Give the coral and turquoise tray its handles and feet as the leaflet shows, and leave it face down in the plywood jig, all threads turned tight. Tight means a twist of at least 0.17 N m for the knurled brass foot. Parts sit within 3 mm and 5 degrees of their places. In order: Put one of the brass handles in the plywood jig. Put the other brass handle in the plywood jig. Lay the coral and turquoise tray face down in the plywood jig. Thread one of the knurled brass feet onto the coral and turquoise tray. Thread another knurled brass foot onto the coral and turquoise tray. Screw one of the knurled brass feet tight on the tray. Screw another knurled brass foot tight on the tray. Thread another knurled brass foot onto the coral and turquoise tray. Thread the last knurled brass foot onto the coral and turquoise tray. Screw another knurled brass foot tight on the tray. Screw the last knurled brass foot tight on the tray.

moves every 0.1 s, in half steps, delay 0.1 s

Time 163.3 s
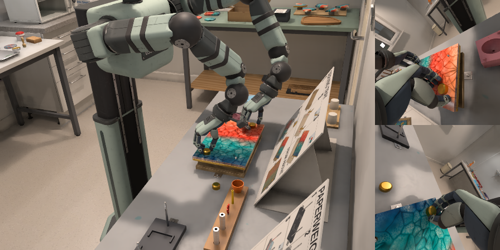C529 R506658490499600500400499490015t509526604i518556606m503551604r490548602e494561484 L548657526500600500592500540039t513487604i518435605m504435605r489434602e548553564

Rm500501500r500502500
Rt502499500i500501500m500501500
Rt502498500i500502500m500503500r500503500
Rt503493500i500506499m500507500r500507500
Rt504489500i500508500m500512501r500514500
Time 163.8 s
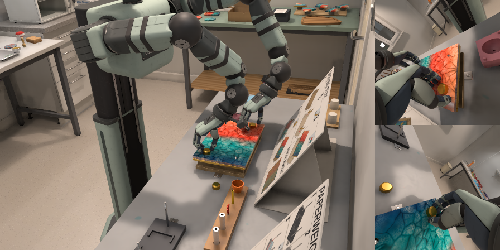C529 R506657490499600500400499491020t509523604i518558606m503553604r490550602e494561484 L547657526500600500592500540041t513488604i518434605m503434605r489433602e548553564

Rt503489500i500509500m501515501r500512500
Rt502493500i499505500m500509501r500510500
Ri499501499m500503500r500506500
hold
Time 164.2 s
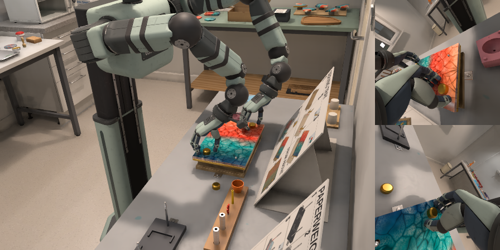C529 R506657489500600500400500490042t512513604i518567606m504567605r490564602e494561484 L547657525500600500592500540041t513488604i518434605m503434605r489433602e548553564

Ri500499500m500499500
R497498501 L498496499
R497480501500496500500 L498482499500498500500
R497458501500490500500 L497464501500492500500
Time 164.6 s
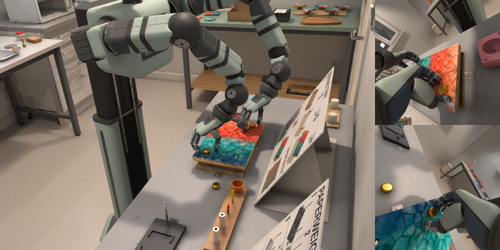C529 R506656489500600500401499489041t513512604i518566605m503566605r490567602e494559484 L548656525500600500591500540041t513488604i518434605m503434605r489433602e548551564

R497452501500472500500 L497458501500478500500
R496458500500450500500 L497460501500462500500
R497464501500438500500 L497464501500450500500
R498466499502436501500 L497466501500442500500
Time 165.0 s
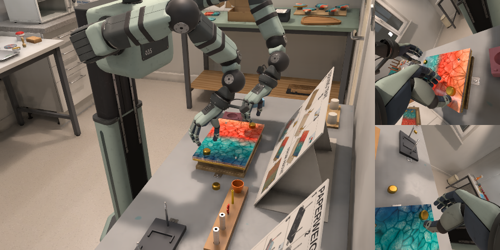C529 R506647489500600499409500457041t513512604i518566605m503566605r490567602e493549490 L547647526500600500578500563041t513488604i518434605m503434605r489433602e547542571

R497470497502436501500 L499470502500440500500
R494476493501436498500 L499474502500442500500
R493480491501438498500 L499478504501442498500e497474537
R493484491500438500500e488470510 L500482506503442499500
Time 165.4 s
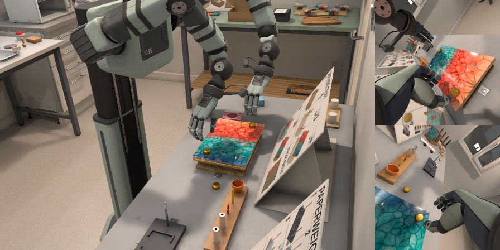C529 R506641488500600500440500420041t513512604i518566605m503566605r490567602e490539496 L548642526500600500542500591041t513488604i518434605m503434605r489433602e546535580

R493486489500438500500e488480493 L501484509502442501500
R493488489500438500500e486480486 L501488509500442500500
R492488486500436500500 L501488509500440500500
R492488488500436500500 L503488510501440498500
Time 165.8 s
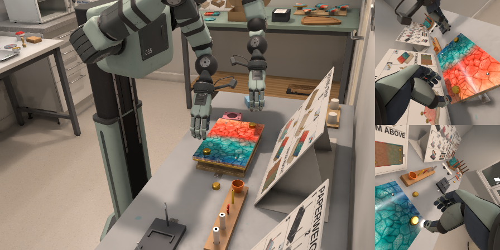C529 R505639486500600500484500401041t513512604i518566605m503566605r490567602e487534495 L549639528499600500499500600041t513488604i518434605m503434605r489433602e544530584

R489490485502438501500 L503488510501442498500
R486494480506440502500 L501488509502442501500
R470514461515450512500 L501490503502442501500
R451538439522462526500e459504399 L503494497501442498500
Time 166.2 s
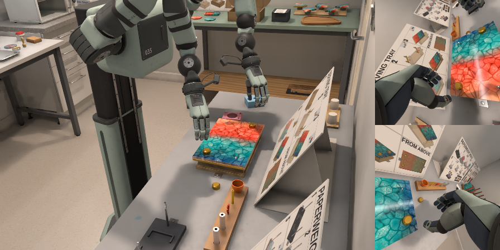C529 R501639481495600504528505404041t513512604i518566605m503566605r490567602e481529487 L550637531500600500456500590041t513488604i518434605m503434605r489433602e539524580

R437544423531466527500e434510375 L506498485503440499500
R432534419535466520500e397510359 L507502477502440501500
R427518415531464508500e358510361 L506504472500440500500
R428504413526460493500 L506506472501440498500
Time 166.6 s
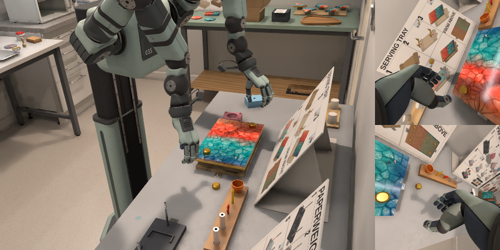C529 R487646463477595523549531419041t513512604i518566605m503566605r490567602e460531458 L552637526500600500421500562041t513488604i518434605m503434605r489433602e527523562

R431496416515462482500 L506506472501440498500e457524428
R434496415503464475500 L509506471500440500500e484532451
R438494421490470475500 L512508475500442500500e506538468
R441490429481476476500 L511508476500446500500e511540472
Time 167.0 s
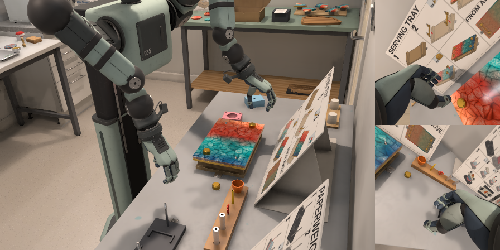C529 R473645444487597521573524436041t513512604i518566605m503566605r490567602e417538444 L554639519500600500402500522041t513488604i518434605m503434605r489433602e523529551

R442486438478478479500e377518520 L511506476500448500500e514544473
R441478441472482483500e440472533 L511506476501448498500e507544471
R445474447473488488500e489450534 L510506480501454498500
R469482469483494494500e504466519 L504504491500476500500
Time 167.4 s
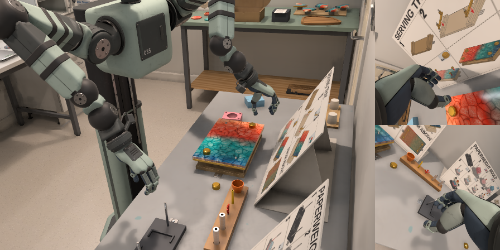C529 R462641430499600502583502444041t513512604i518566605m503566605r490567602e401535450 L556640514500600500401500484041t513488604i518434605m503434605r489433602e524537545

Re503490503 L501500498500494500500
R497498501 L501498503
hold
hold
